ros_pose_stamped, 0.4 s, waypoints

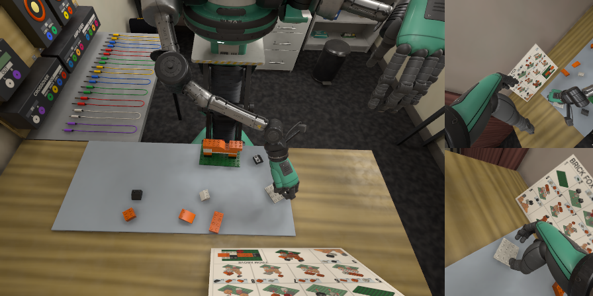R 500 195 70, 1 -2 -100, 86 51 0, 45, tips 15 17 124, 24 77 125, 6 77 125, -10 40 66, -21 39 60. L 458 262 486, 0 0 -100, -97 25 0, 96, tips 15 12 123, 21 -106 124, 4 -106 125, -13 -107 122, -28 -104 102. Base. Camera 773 -18 739, -53 1 -85, -3 100 3
right_pose: {position: {x: 0.5001, y: 0.1951, z: 0.0705}, orientation: {x: 0.495, y: 0.869, z: -0.005, w: 0.007}}
right_gripper: {position: 0.0452}
right_thumb: {thumb_x: 0.0149, thumb_y: 0.0167, thumb_z: 0.1239}
right_index: {index_x: 0.0240, index_y: 0.0766, index_z: 0.1250}
right_middle: {middle_x: 0.0061, middle_y: 0.0772, middle_z: 0.1251}
right_ring: {ring_x: -0.0096, ring_y: 0.0399, ring_z: 0.0658}
right_little: {little_x: -0.0212, little_y: 0.0391, little_z: 0.0595}
left_pose: {position: {x: 0.4580, y: 0.2618, z: 0.4859}, orientation: {x: 0.610, y: -0.792, z: 0.001, w: 0.001}}
left_gripper: {position: 0.0960}
left_thumb: {thumb_x: 0.0151, thumb_y: 0.0120, thumb_z: 0.1231}
left_index: {index_x: 0.0211, index_y: -0.1057, index_z: 0.1242}
left_middle: {middle_x: 0.0040, middle_y: -0.1062, middle_z: 0.1253}
left_ring: {ring_x: -0.0125, ring_y: -0.1069, ring_z: 0.1216}
left_little: {little_x: -0.0281, little_y: -0.1044, little_z: 0.1022}
base: {forward: 0.0000, left: 0.0000, turn_left: 0.000}

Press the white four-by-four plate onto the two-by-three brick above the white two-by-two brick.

right_pose: {position: {x: 0.5014, y: 0.1961, z: 0.0647}, orientation: {x: 0.495, y: 0.869, z: -0.002, w: 0.009}}
right_thumb: {thumb_x: 0.0150, thumb_y: 0.0173, thumb_z: 0.1240}
right_middle: {middle_x: 0.0061, middle_y: 0.0765, middle_z: 0.1247}
right_ring: {ring_x: -0.0097, ring_y: 0.0399, ring_z: 0.0651}
right_little: {little_x: -0.0211, little_y: 0.0393, little_z: 0.0594}
left_pose: {position: {x: 0.4580, y: 0.2614, z: 0.4859}, orientation: {x: 0.610, y: -0.792, z: 0.001, w: 0.001}}
